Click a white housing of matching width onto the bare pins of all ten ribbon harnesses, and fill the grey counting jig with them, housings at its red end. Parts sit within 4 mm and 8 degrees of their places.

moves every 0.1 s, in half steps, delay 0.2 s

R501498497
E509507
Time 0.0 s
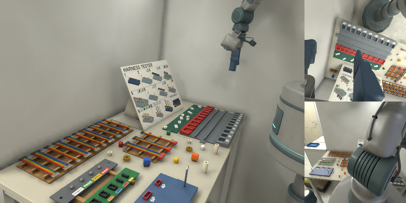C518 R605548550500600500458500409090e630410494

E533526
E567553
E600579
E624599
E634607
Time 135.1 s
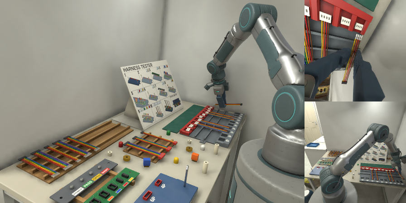C518 R613606578537591521537465586013e598487490

hold
R501498497
hold
hold
hold
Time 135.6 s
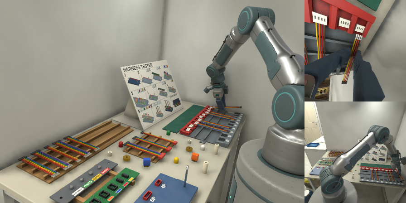C518 R613609579537590522537464586013e597490492

hold
hold
R501496496
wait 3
R497500499496498499500
R495502497491498497500
R493502498491498497500
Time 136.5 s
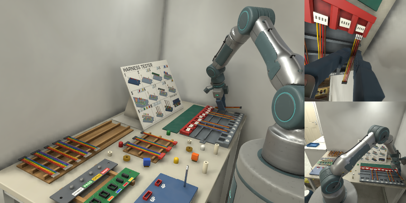C518 R612609579537590522537464586013e597489492

R494500500
R492496502
R490496503
R490498503
R490498503
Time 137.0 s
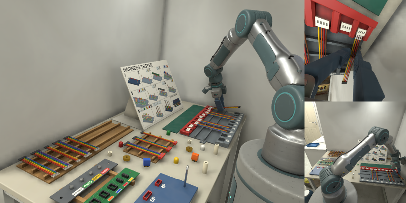C518 R611610579538591517535468588013e596492493

R492496502
R494498502503500501500
R496500501505500509500
R494502502509500516500
R496502501
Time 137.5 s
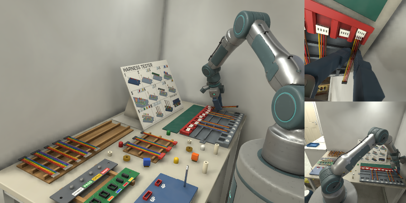C518 R608610580538591518535468588013e595493494

hold
R499496498501500502500
hold
hold
hold
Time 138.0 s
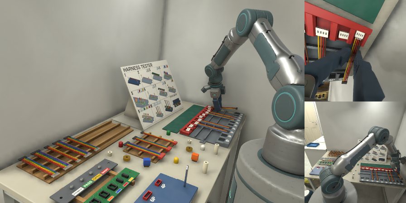C518 R607611581531593522538467587014e597491493

R503500497499500498500
R508496493495500489500
R514492491491500484500
R515494489494500487500
R515498489
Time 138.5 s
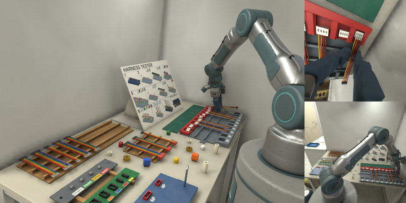C518 R608610581534592520537468587013e596492493

R513498489499500496500
R510498493
hold
hold
hold
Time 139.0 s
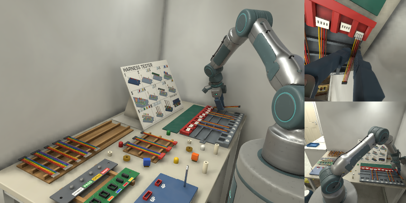C518 R611609579538591518535468588013e596492493

R512500490498502492500
R517502488494504487500
hold
R499502498
R494500500
R492500503
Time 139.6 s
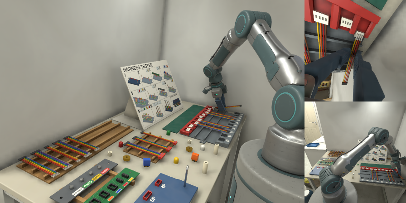C518 R613609578542589515535469588014e596493494

R492500503
R491500503
R490500501
R492500501
R494500502
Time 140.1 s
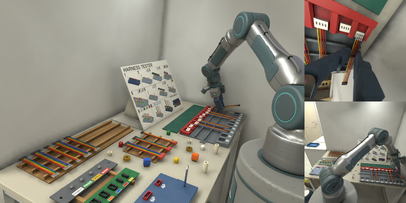C518 R611609579543589515535469588014e594494494

R494502502
R494504500504500505500
R496504499508500512500
R499502498
R501500497501500504500
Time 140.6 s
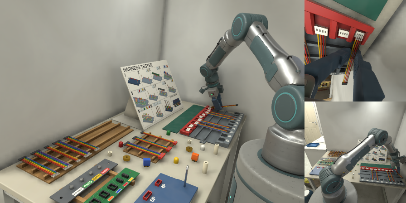C518 R608610580541590516536468588014e594495495

R499498498
hold
R501496497499500498500
R506494494497500492500
R512492492493500485500
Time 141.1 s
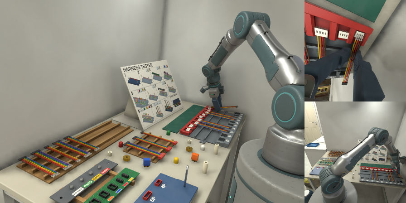C518 R608610581537591518537468587014e595494494

R516492490
R514496491
R514498491499500498500
R510496492
hold
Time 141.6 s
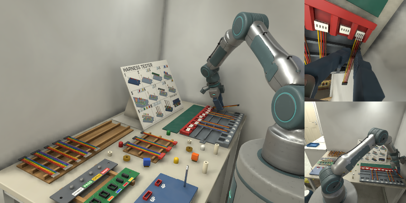C518 R610610579543589515535468588014e594494494

R503498497
hold
hold
R508498493496502489500
R512496492492504477500
R506498494494502481500
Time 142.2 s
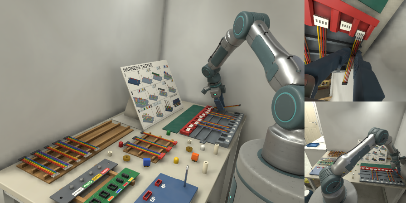C518 R612609579543589515535468588014e595494494

R497500499
R494500500
R491500503
R491500503
R491500503
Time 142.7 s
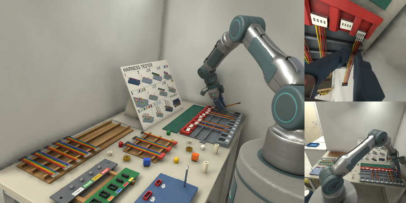C518 R612609578552584511533468589014e592498496

R491500503
R491500503
R492500503
R492502503500500500500
R494504500505500509500
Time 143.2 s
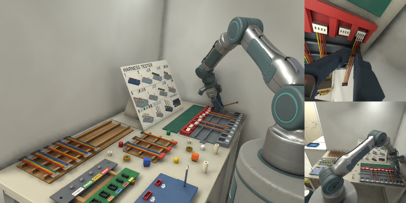C518 R610609580552584511533468589014e590499496

R496508499508500516500
R499504498507500513500
hold
hold
hold
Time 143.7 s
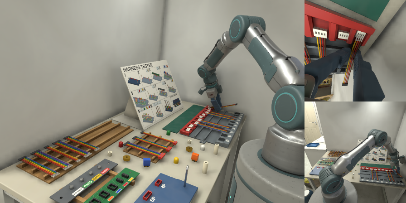C518 R608610580546588514536468588014e592497496

R501496497499500496500
R507492495493502479500
R512488492487504464500
R514492491489502470500
R514496491
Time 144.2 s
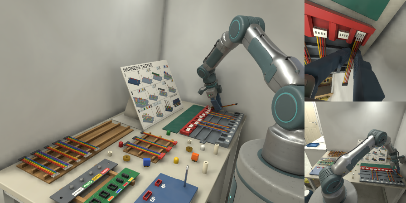C518 R609610580550586512534468588014e591499496

R515498490
R512496491
R507496495
hold
hold
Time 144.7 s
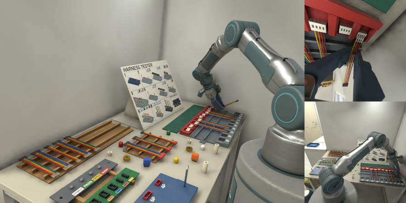C518 R612609579561579507531468589014e588502498

R507496495494504489500
R510496492489506481500
R505498496492504484500
R499502498
R492500501
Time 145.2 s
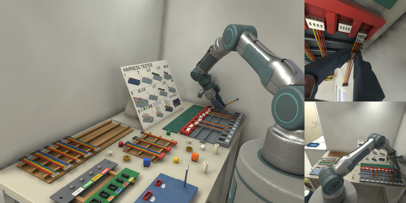C518 R613608578567575502531470590014e587506499

R488502503
R485502506
R487502505
R488500503
R492502501500500500500
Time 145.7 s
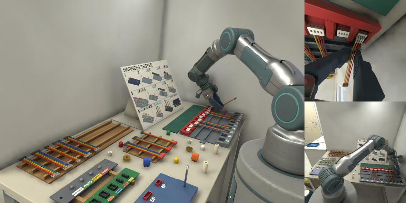C518 R610608580568574502531470590014e585510500

R494506500504500509500
R497508499509500518500
R499504498508500514500
hold
R499498498
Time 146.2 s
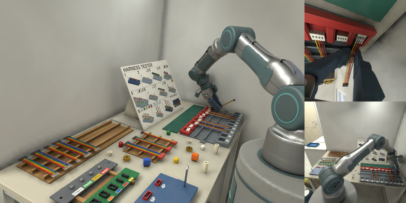C518 R608609580562579505533469589014e586508499

hold
hold
R500490496
R500484494
R500478489
R500480478499500503500
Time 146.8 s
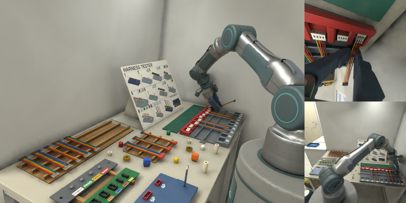C518 R608609580561579505533469589014e587506499

R498486451498502505500
R495492422495502509500
R493494397492504512500
R492498383491506514500
R492502380492506516500
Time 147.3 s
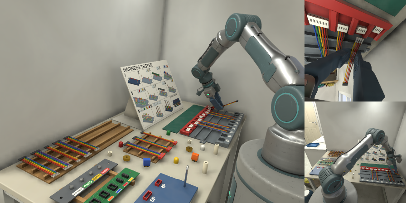C518 R607606568557582503535472589014e587496494

R494508388491504515500
R496516415494504511500
R497524447494504507500
R500522474
R500518491
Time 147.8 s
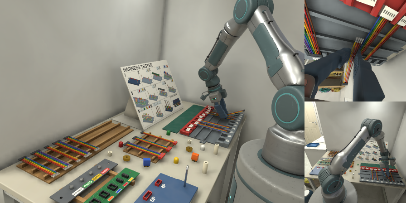C518 R605609541548588496541481589014e589480483

R501508497
R501502497501500502510
R501500497501500502507
hold
hold
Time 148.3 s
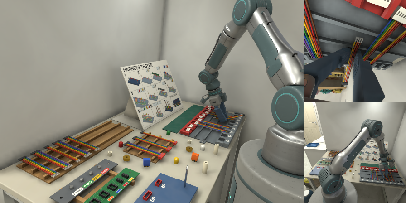C518 R605612540546589495542483589020e589482484

hold
R502498499502500505500
R500496500506500517500
R498496501510500533500
R497494499514500546500
